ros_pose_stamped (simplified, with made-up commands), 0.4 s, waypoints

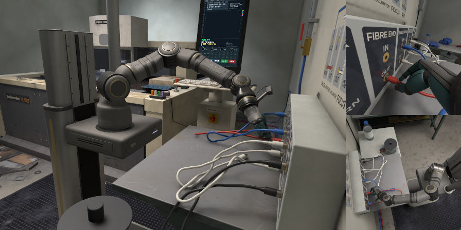R 622 46 58, 60 -5 -80, -1 -100 5, 3, tips 13 28 105, 13 50 105, 6 36 62. Base. Camera 633 -671 318, -41 87 -28, 90 44 3
pose: {position: {x: 0.6220, y: 0.0460, z: 0.0582}, orientation: {x: 0.948, y: 0.005, z: 0.317, w: 0.025}}
gripper: {position: 0.0029}
thumb: {thumb_x: 0.0131, thumb_y: 0.0278, thumb_z: 0.1047}
index: {index_x: 0.0133, index_y: 0.0501, index_z: 0.1051}
middle: {middle_x: 0.0056, middle_y: 0.0363, middle_z: 0.0619}
base: {forward: 0.0000, left: 0.0000, turn_left: 0.000}

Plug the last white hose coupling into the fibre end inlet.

pose: {position: {x: 0.6149, y: 0.0463, z: 0.0695}, orientation: {x: 0.948, y: 0.005, z: 0.317, w: 0.025}}
gripper: {position: 0.0060}
thumb: {thumb_x: 0.0127, thumb_y: 0.0264, thumb_z: 0.1047}
index: {index_x: 0.0129, index_y: 0.0529, index_z: 0.1053}
middle: {middle_x: 0.0056, middle_y: 0.0364, middle_z: 0.0623}
base: {forward: -0.0003, left: 0.0000, turn_left: 0.000}
